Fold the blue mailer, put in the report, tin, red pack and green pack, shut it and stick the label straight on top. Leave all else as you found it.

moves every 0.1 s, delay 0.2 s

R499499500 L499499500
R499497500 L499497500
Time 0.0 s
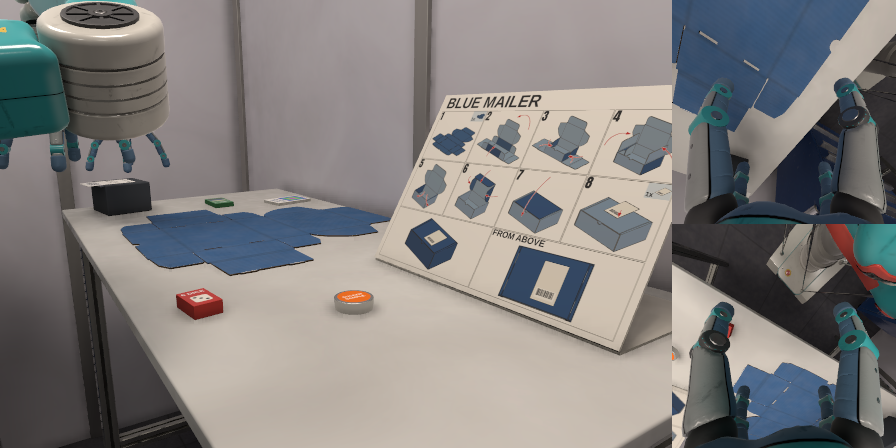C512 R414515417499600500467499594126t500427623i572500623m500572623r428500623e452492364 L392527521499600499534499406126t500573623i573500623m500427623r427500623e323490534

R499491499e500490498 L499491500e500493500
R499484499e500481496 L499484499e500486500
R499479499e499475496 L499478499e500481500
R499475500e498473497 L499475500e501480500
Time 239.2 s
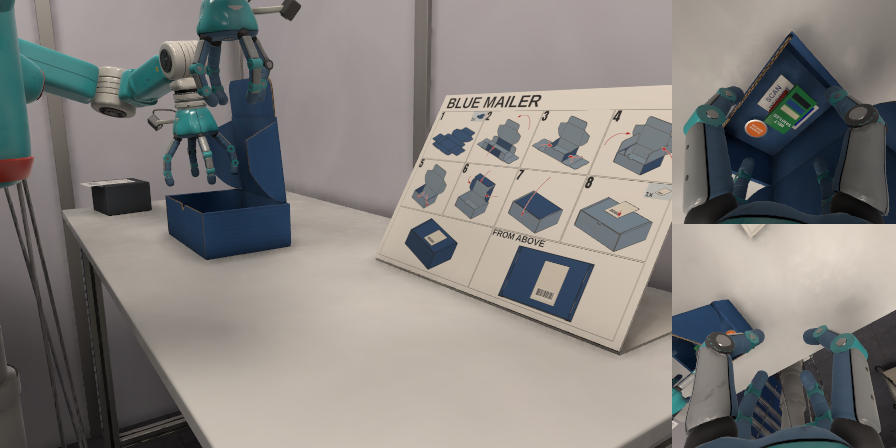C512 R465496438506600504426507433060t500463623i536500623m500536623r464500623e477459367 L432531504508600505455499589112t500563623i562500623m500437623r438500623e376489552

R491494513499492500500e503494516 L464495520501518502500
R484490526499486500500e504485530 L467494522501518502500t500502500i502500500m500498500r498500500e469483527
R482488531499484499500e503486536 L472493522500517500500e470479524
R482488530499484499500e501486536 L479491520499517498500t500502500i502500500m500498500r499500500
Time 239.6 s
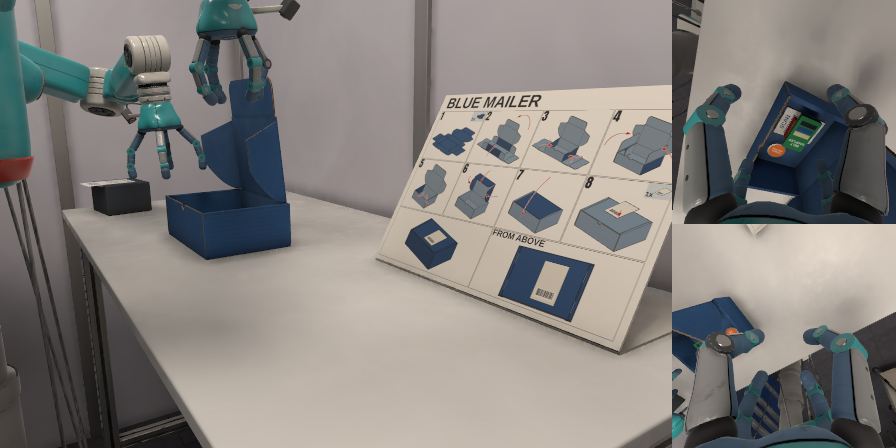C512 R464496440506600504430507429060t500463623i536500623m500536623r464500623e477458370 L414528509507600504479497598117t500565623i565500623m500435623r434500623e365488561

R482488529499483499500 L486488520499518497500
R481487530499483499500e497486537 L490487521499518496500t500502500i502500500m500498500r498500500
R481487531499483499500e496488535 L491487521498518496500t500501500i501500500
R483488530500484499500e494490534 L491488520498517495500t500501500i501500500m500499500
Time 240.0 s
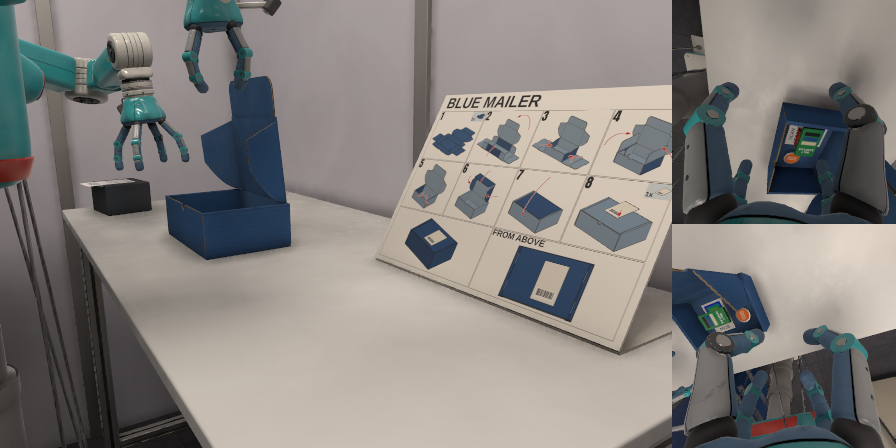C512 R456491453506600503449506414060t500463623i536500623m500536623r464500623e478452385 L405524518510599501505498600121t500567623i567500623m500433623r433500623e351481571

R487487531500486499500e491483531 L491488519498517495500m500499500
R492485534500488499500e489481531 L492488519498517495500t500501500i501500500m500499500r499500500
R501482539501492499500 L492488520498517496500t500501500i501500500m500499500
R510481541501497498500 L492488521499517496500t500502500i502500500m500498500r498500500
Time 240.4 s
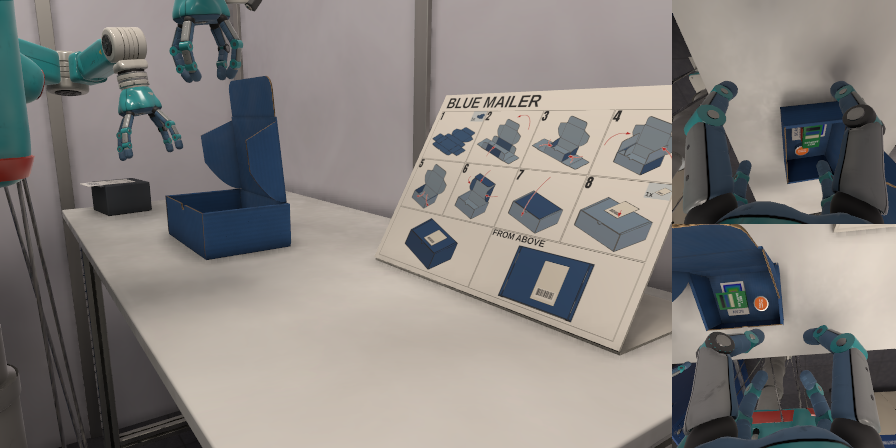C512 R450486467506600503471505404060t500463623i536500623m500536623r464500623e475446401 L402520527517598495531500595125t500569623i569500623m500431623r431500623e337476576

R517483539 L492488521499518495500m500499500
R520487535502500499500 L492487521498518495500m500499500
R527495532502500499500 L492487520498518495500t500501500i501500500
R532505527t500504500i497500500m500497500r503500500 L492487519498518495500t500501500i501500500m500499500r499500500
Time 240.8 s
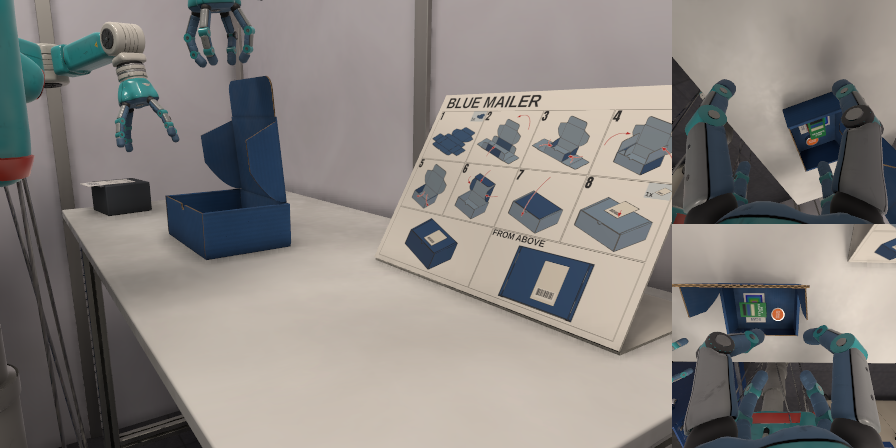C512 R453479484507600504478506403060t500463623i536500623m500536623r464500623e469441415 L399515536521597487555499584126t500571623i571500623m500429623r429500623e324472578

R523524517t500506499i490500498m500490498r510500498 L492488520498517495500t500501500i501500500m500499500
R510541507501500498500t500502500i497500500m500497500r503500500 L493489518498516496500
R503545501503500496500t500504501i496500501m500496501r504500501 L495492510499510497500
R502538500504500494500t500503501i497500501m500497501r503500501 L498496503
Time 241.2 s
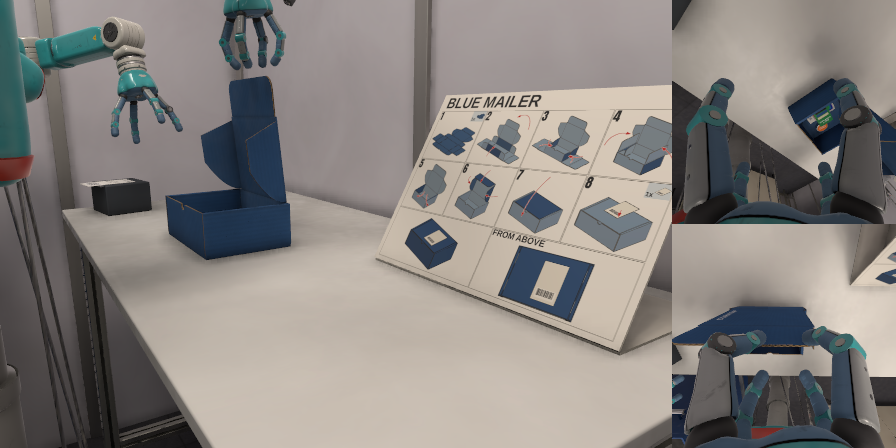C512 R465483496508600505478507403053t500467623i533500623m500533623r467500622e466443422 L396510545524594477574497567126t500572623i572500623m500428623r428500623e314468577

R501522500503500496500t500504500i496500500m500495500
R499507500t500505499i493500498m500493498r507500498
Rt500514495i481500493m500481492r519500493
R499498499t500504499i495500499m500495499r505500499
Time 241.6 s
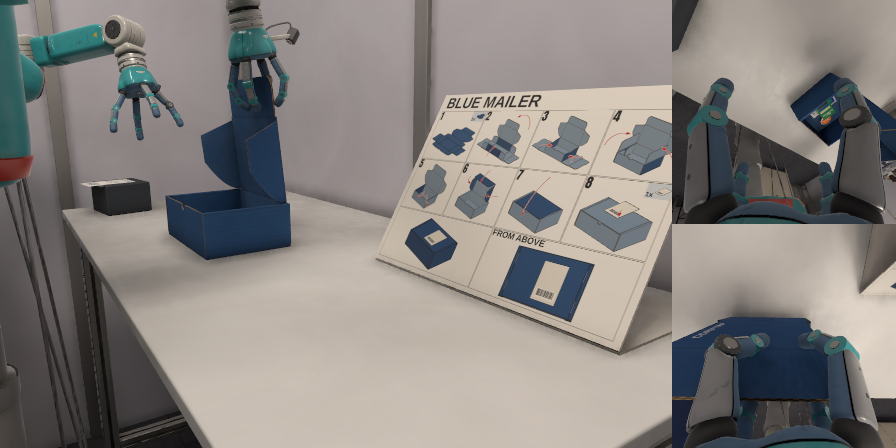C512 R466499497514599509479512403045t500470623i528500623m500528623r471500623e469451421 L395508547524594474580496560126t500573623i573500623m500427623r428500623e311467577

Rt500497501i505500502m500505502r495500502
Rt500494503
R500501500502500497500t500495502i508500502m500508502r493500502
R500505500505500492500i504500501r496500501
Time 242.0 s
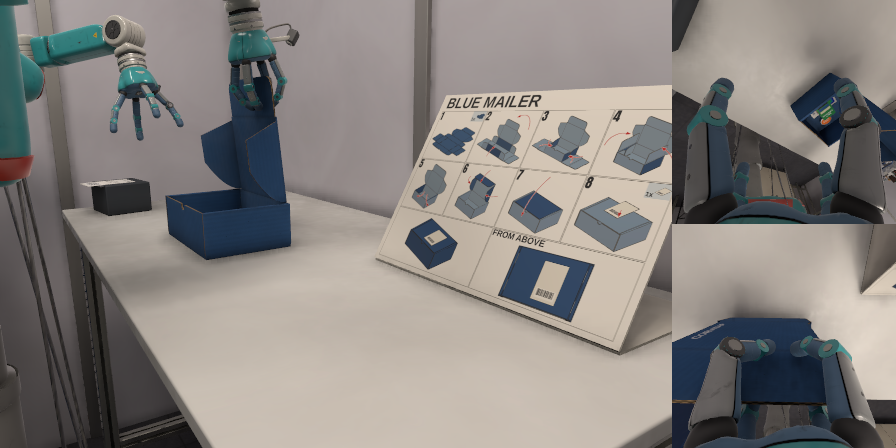C512 R466499497514599509479512403034t500475622i522500622m500522622r477500622e469451420 L395508547524594474580496560126t500573623i573500623m500427623r428500623e311467577

R501508500507500489500t500497500i504500500m500504500r496500500
R501509501507500488500
R501507500508500487500
R498503499509500486500
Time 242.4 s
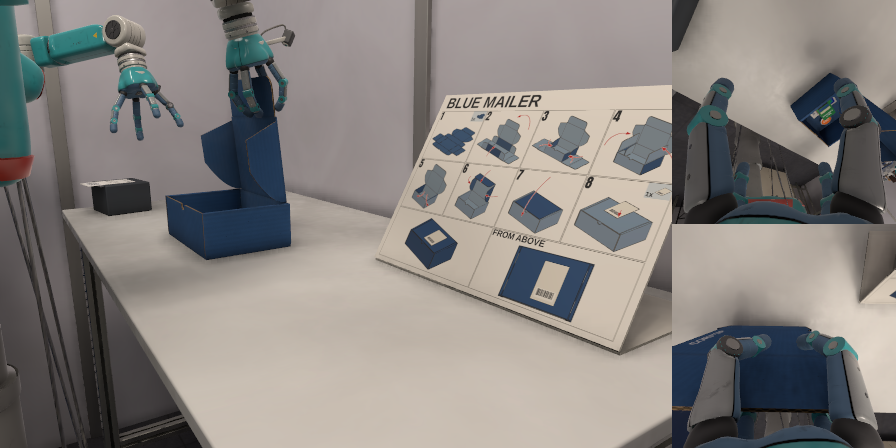C512 R467502497526595517481522404044t500471623i528500623m500528623r472500623e470452418 L395508547524594474580496560126t500573623i573500623m500427623r428500623e311467577

R497500498509500486500
R496498497509500486500
R496498497509500486500
R497499497509500486500
